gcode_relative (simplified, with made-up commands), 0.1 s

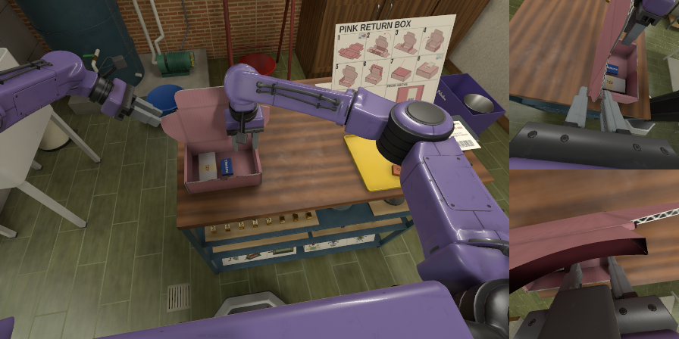R 557 -48 940, 1 0 -100, 1 -100 0, 44. L 641 189 999, -6 -71 -71, -99 -2 10, 24. Base. Head -9 57. Camera 119 -9 1489, 53 -8 -84, -15 -99 0

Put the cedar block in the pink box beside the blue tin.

T1 G91 G1 X-4.7 Y-27.6 Z0.4 A-0.2 B0.0 C-4.2 S44.1
